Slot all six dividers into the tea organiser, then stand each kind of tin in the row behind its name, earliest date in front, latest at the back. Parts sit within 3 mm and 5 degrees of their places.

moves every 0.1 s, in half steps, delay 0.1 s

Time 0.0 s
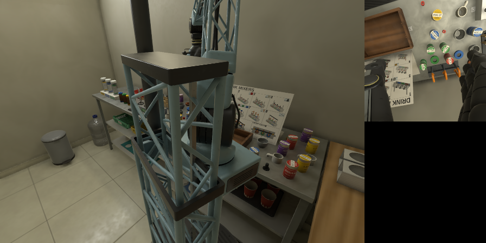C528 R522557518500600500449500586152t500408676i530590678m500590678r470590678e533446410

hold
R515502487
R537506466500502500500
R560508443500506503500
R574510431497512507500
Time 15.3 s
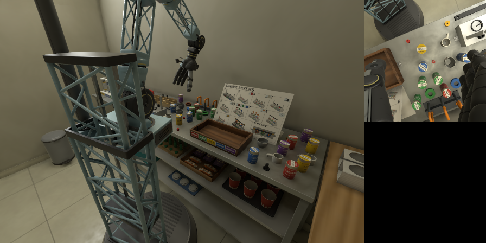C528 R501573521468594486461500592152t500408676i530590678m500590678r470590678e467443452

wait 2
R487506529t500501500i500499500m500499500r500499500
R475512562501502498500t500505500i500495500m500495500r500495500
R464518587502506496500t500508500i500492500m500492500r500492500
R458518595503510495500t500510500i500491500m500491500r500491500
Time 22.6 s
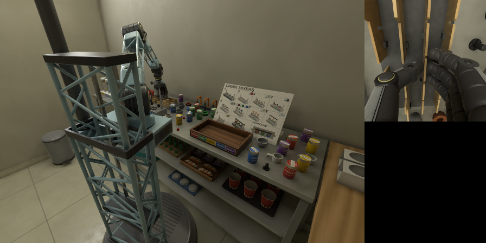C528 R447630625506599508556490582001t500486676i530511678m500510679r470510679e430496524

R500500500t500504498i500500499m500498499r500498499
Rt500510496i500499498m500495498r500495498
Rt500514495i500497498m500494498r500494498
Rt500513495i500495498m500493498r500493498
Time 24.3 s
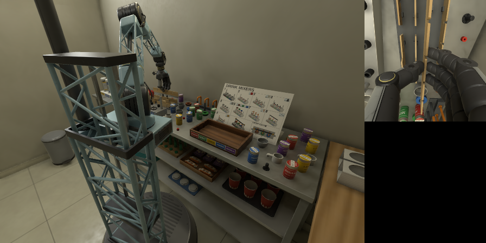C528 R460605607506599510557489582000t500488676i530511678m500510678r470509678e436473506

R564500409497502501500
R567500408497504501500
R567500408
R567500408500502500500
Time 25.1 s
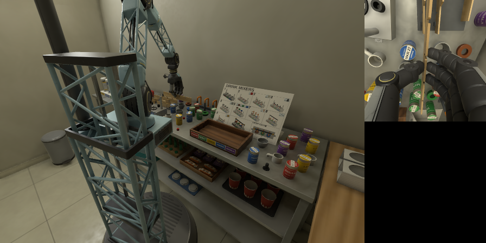C528 R488605568505599510559489580000t500488676i530511678m500510678r470509678e450456485

R566500410e524476461
R566500410498504499500e524478461
R564500409e528480458
R565500407499502502500e528482458
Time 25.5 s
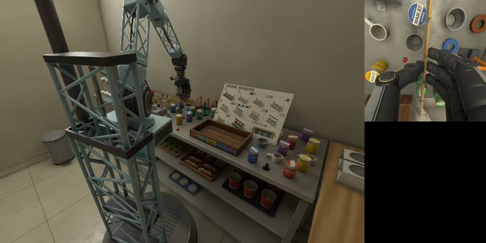C528 R502605548506599509561489578000t500488676i530511678m500510678r470509678e456451475

R567500408499502502500e528484458
R566500410e529486461
R565500407498504499500
R564500409
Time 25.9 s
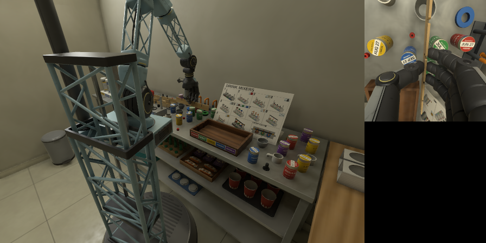C528 R517605529505599509562490577000t500488676i530511678m500510678r470509678e463448466

R564500409
R566500410500502500500
R567500408500504500500
R565500407
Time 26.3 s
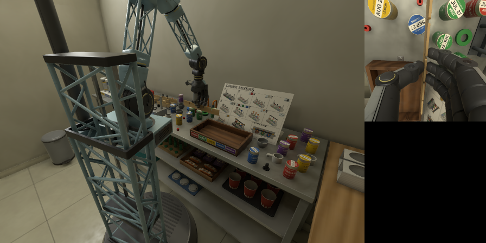C528 R531605509505599510564489576000t500488676i530511678m500510678r470509678e469446458

R564500409498502499500
R564500409498502499500
R566502410500504500500
R566506410
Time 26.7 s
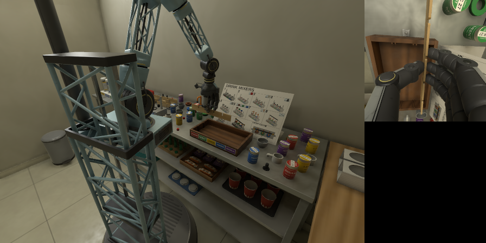C528 R544605489505599510565489575000t500488676i530511678m500510678r470509678e476445452

R563512411498502499500
R556526421
R546542436i500493497
R528550463
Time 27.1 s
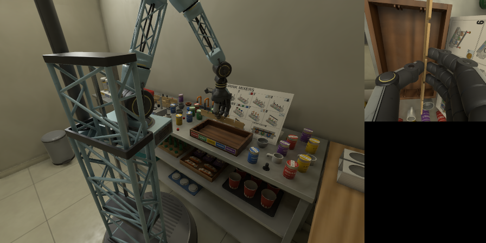C528 R557611472505599509566489575000t500488676i530511678m500510678r470509678e487448450

R510548485
R499530497
hold
hold
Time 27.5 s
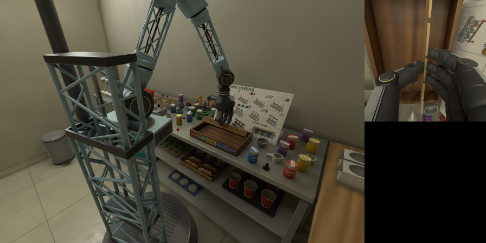C528 R558618470505599509566490574000t500488676i530510678m500510678r470509678e493451451

hold
R501500503
R503500504
hold
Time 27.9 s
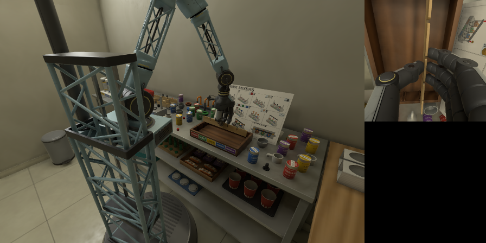C528 R558617471506599509566490574000t500488676i530510678m500510678r470509678e493451452

hold
hold
R501502498
R499504497
R498506499
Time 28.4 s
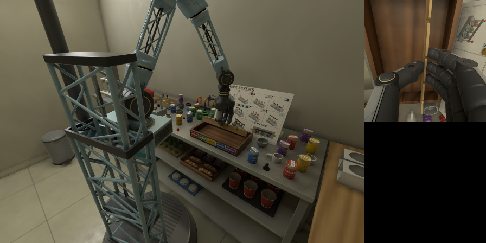C528 R558618471506599509566490574000t500488676i530510678m500510678r470509678e493451452

R500506500
R500506500
R501506498
R501508498
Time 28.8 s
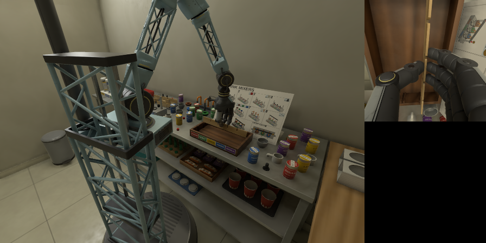C528 R558619471506599509566490575000t500488676i530510678m500510678r470509678e495452452

R503508499
R504506497
R502506496
R501508498
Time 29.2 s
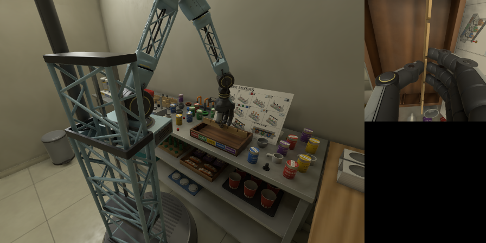C528 R559621470506599509566490575000t500488676i530510678m500510678r470509678e496452452

R500508500
hold
R501502498
hold
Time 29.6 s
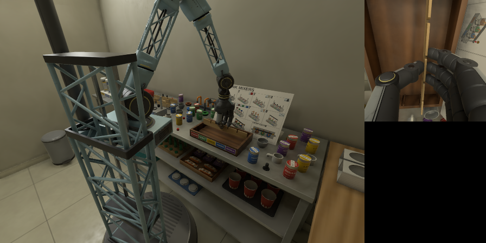C528 R559622470506599509566490575000t500488676i530510678m500510678r470509678e497453452

hold
R500506500
R499514502t500510496
R499522502497500501500
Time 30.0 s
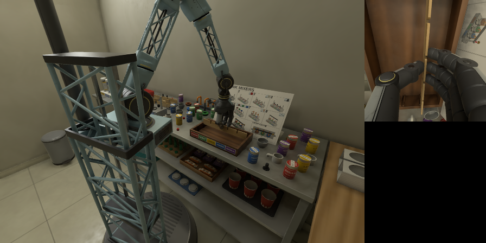C528 R559624470506599509566490574000t500487676i530510678m500510678r470509678e498454453

R499522502
R498522504
R498520499
R497518501
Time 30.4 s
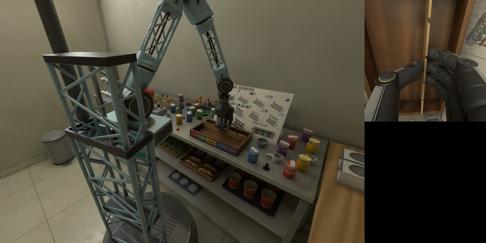C528 R558628470505600508566491575000t500487676i530510678m500510678r470509678e502456455

R499512502
R499506502
hold
hold
Rt500508497i500495498m500495498r500495498
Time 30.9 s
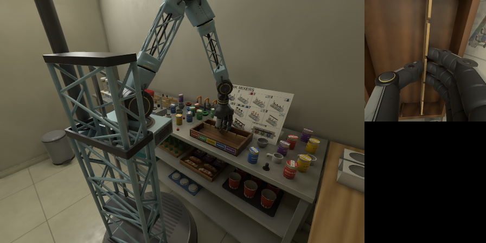C528 R558630471506600508566491575001t500486676i530511678m500511678r470510678e504457455

Rt500503499i500498499m500498499r500498499
Rt500499500i500501500m500501500r500501500
R500502500
Rt500499500i500501500m500501500r500501500
Rt500499500i500501500m500501500r500501500
Rt500497500i500503500m500503500r500503500
Rt500493500i500506500m500507500r500507500
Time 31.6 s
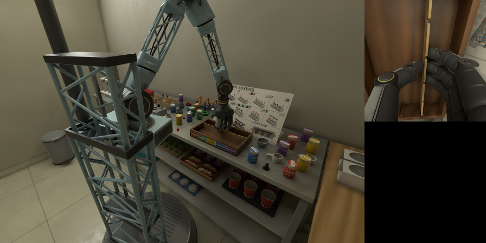C528 R558630471505600508566491575004t500485676i530513678m500512678r470512678e504457455

Ri500506500r500507500
Rt500496500
hold
hold
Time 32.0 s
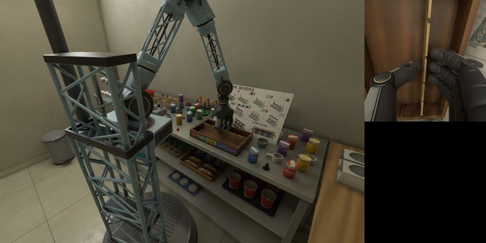C528 R558630471505600508566491575016t500479676i530518678m500518678r470518678e504457455

R500494500
R498468499
R495440504
R483424525e420464502
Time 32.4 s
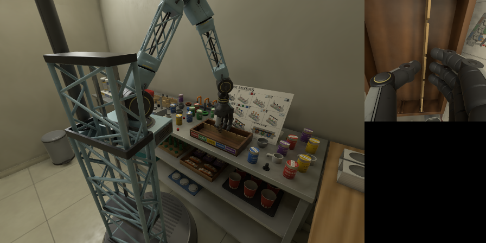C528 R558624471505600508566490575016t500479676i530519678m500518678r470519678e498454454

R469424547
R455444571
R447466583
R443486590500498500500
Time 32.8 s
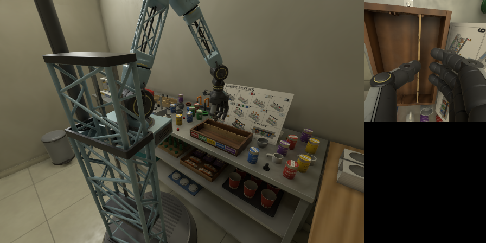C528 R549611484506600508566490575016t500479676i530519678m500518678r470519678e482448456

R441494593500496500500
R439500593
R441502593500498500500
R442500592
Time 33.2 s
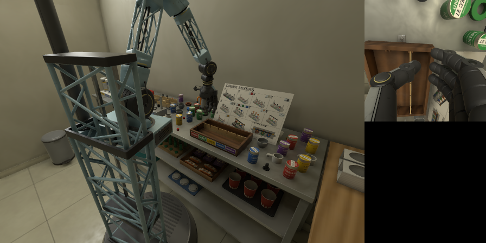C528 R537611504506600507565491576016t500479676i530519678m500518678r470519678e474448463

R442498592502496501500
R440498591
R440500591
R439500593501498498500e462512544
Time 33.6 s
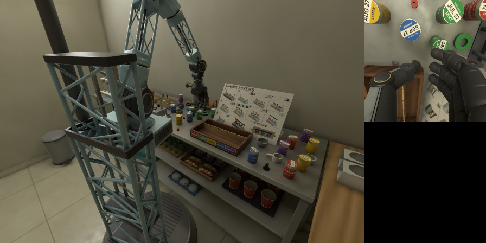C528 R524611524506600508563490577016t500479676i530519678m500518678r470519678e467450471

R441500593e462514544
R442500592502496501500e466516541
R442500592e468518537
R440500591
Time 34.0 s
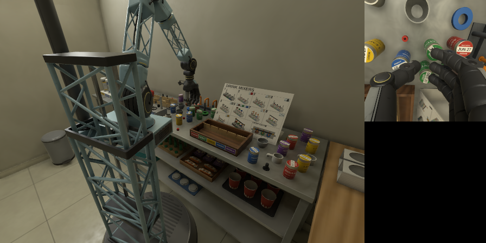C528 R511611544506600508562490578016t500479676i530519678m500518678r470519678e459454480

R439498593500498500500
R442498592
R442500592502496501500
R440500591
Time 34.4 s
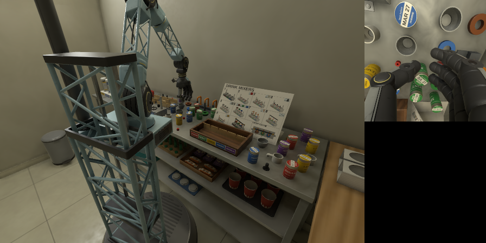C528 R499611564506600508560490579016t500479676i530519678m500518678r470519678e452459489

R440500591503498499500
R442500592501498498500
R442500592
R442498592502498501500
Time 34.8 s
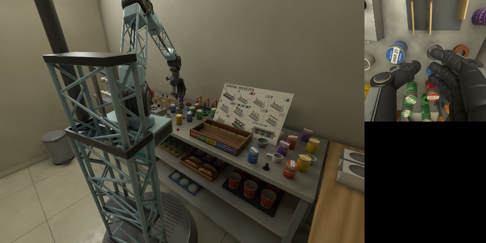C528 R486611584506600508559490580016t500479676i530519678m500518678r470519678e445466499

R442498592502496501500
R442500592e467540544
R442502592
R440500591503498499500
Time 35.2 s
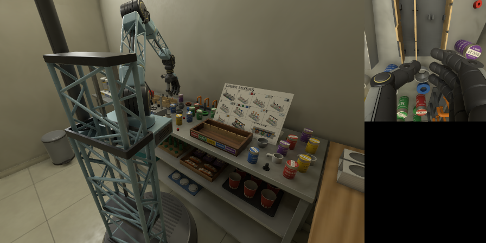C528 R473610604506600508558490581016t500479676i530519678m500518678r470519678e438475508

R442498592503496499500
R442500592
R443506590502498501500
R447514583
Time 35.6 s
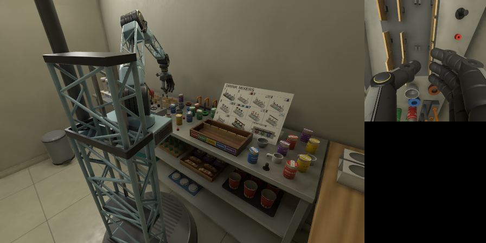C528 R461611623506599508556490582016t500479676i530519678m500518678r470519678e433487518

R454520573
R469532547
R486538522
R497526505
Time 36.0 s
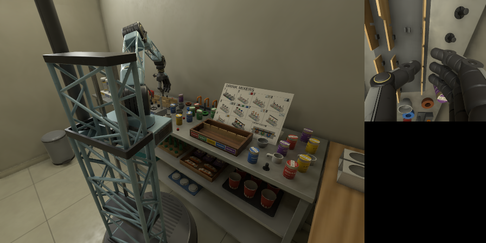C528 R453617634506599508556490582016t500479676i530519678m500518678r470519678e431498525

hold
hold
hold
hold
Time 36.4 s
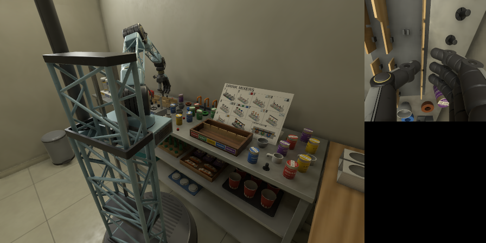C528 R453618634506599509556489582016t500479676i530519678m500518678r470519678e431498526

hold
R500520500
R497542501
R497548501
R500538500
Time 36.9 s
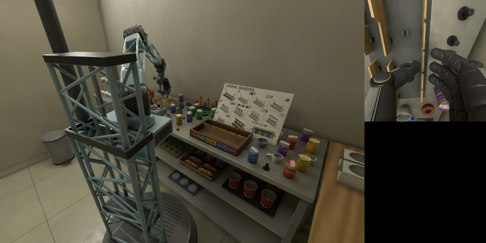C528 R453624635506599509556490582016t500479676i530519678m500518678r470519678e431502528

R501528498
R500524500500498500500
R500512500
hold
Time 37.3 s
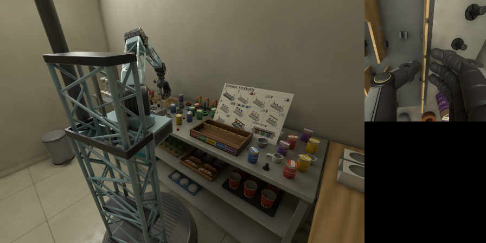C528 R453630635506599509555490583016t500479676i530519678m500518678r470519678e431504529

hold
hold
Rt500503500i500498500m500498500r500498500
Rt500506500i500495500m500494500r500495500
Rt500506500r500495500
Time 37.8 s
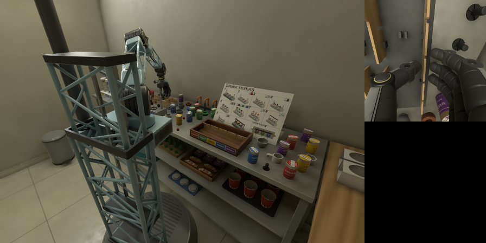C528 R453630634506599509555489583012t500481676i530517678m500517678r470517678e431504529

Rt500506500i500495500m500494500r500494500
Rt500506500i500495500m500494500r500494500
Rt500506500i500495500m500494500r500494500
Rt500501500i500495500m500499500r500495500
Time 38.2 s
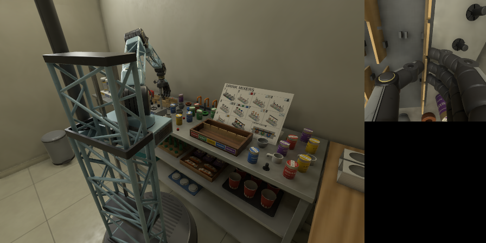C528 R453630634506599509555489583001t500487677i530511678m500511679r470511679e431504529

Rt500504498i500499499m500497498r500498499
Rt500509496i500498499m500495498r500497498
Rt500514494i500496498m500493497r500495497
Ri500495497r500494497
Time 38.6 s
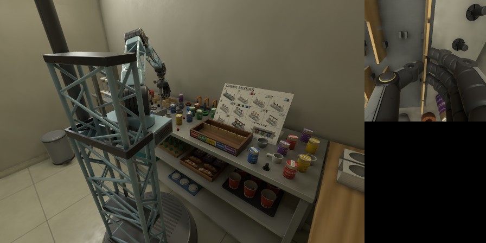C528 R453630634506599509555489583000t500487677i530511678m500510679r470510678e431504529

R500496500t500513494i500494497m500493497
R500474500
R501446498e490476484
R505420491r500493497e491458473
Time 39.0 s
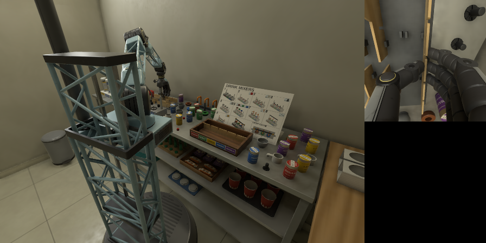C528 R453625634506599509555489583000t500488676i530511678m500510678r470510678e431501527

R511408479
R525414455
R538432430500502500500
R546458414
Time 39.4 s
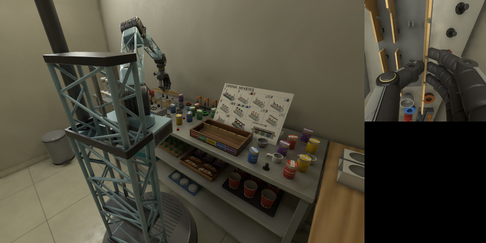C528 R458607625506599510556489582000t500488676i530511678m500510678r470510678e432486517

R552478407498502499500
R553492404498502499500
R553498404
R553500401499504502500
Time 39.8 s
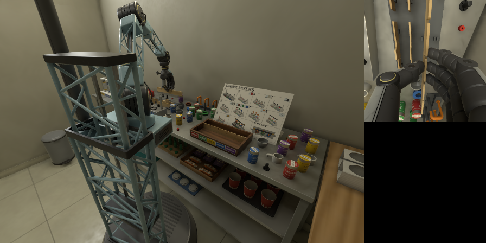C528 R469604605506599510557488582000t500488676i530511678m500510678r470510678e436472505

R553500401
R554500402498502499500
R553500404498502499500
R552500403
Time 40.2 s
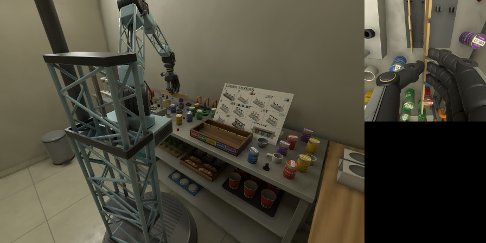C528 R480605584506599510558488580000t500488676i530511678m500510678r470510678e442462494

R554500402498502499500
R554500404500504500500e520468452
R552500403
R552500403
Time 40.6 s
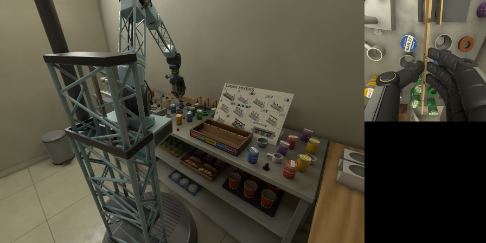C528 R492605563506599511560488579000t500488676i530511678m500510678r470510678e448455483

R554498402497502501500
R554500404498504499500
R552500403
R552500403500502500500
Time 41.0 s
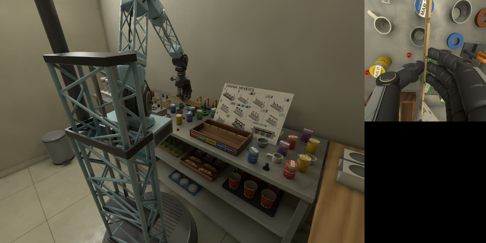C528 R503605542506599510561488578000t500488676i530511678m500510678r470510678e454449472

R553500404499502502500
R553500404
R552500403498504499500
R553500401
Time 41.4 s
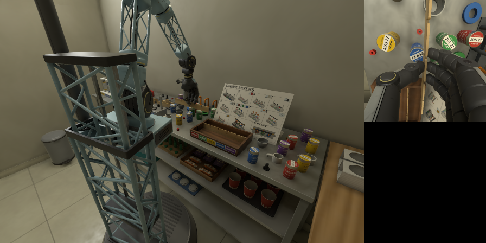C528 R514605521506599510563488577000t500488676i530511678m500510678r470510678e460445461

R553500401
R553500404499502502500
R553500404500504500500
R552500403
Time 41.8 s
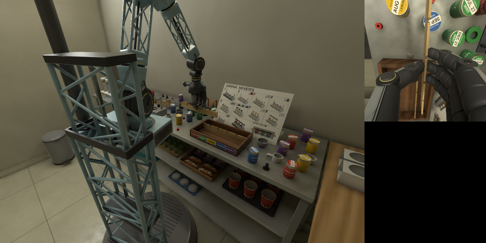C528 R526605500506599511564488576000t500488676i530511678m500510678r470510678e465443452

R552500403498502499500
R554500402
R554502402498504499500
R553506404
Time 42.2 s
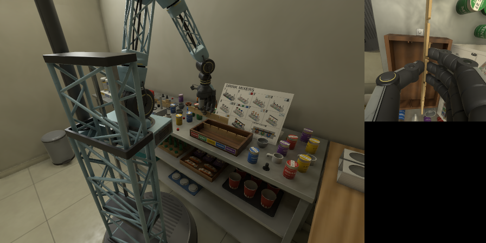C528 R537605479506599511565488575000t500488676i530511678m500510678r470510678e470442445

R550512406
R546528418500502500500e546512507
R536542433e556518517
R522550462e558520518
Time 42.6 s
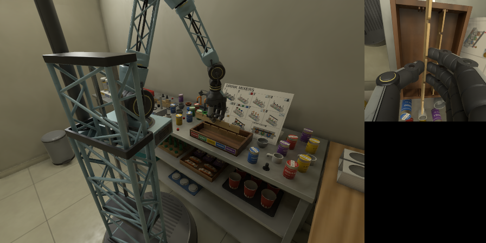C528 R547610461506599511566488574000t500488676i530511678m500510678r470510678e480444445

R508548484
R502528496498500499500
hold
R500498500
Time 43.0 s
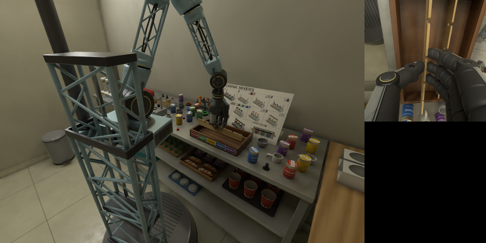C528 R548617459506599510566488574000t500488676i530511678m500510678r470510678e487447447

hold
R500502500
R500506500
R502510501498500499500
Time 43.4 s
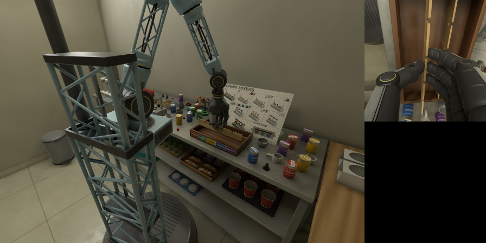C528 R548617459506599510566488574000t500488676i530511678m500510678r470510678e487447447

R502510501
R499508502
R500506500
R500506500
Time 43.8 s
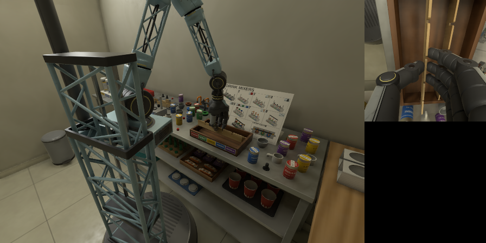C528 R548619459506599509566489574000t500488676i530511678m500510678r470510678e489448449

R503506499
R502506496
R504508497
R503508499
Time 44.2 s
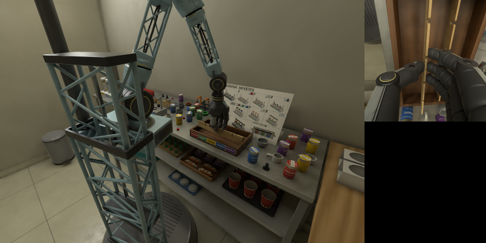C528 R548621459506599510566489574000t500488676i530511678m500510678r470510678e491449449

R503508499
R502508496
hold
hold
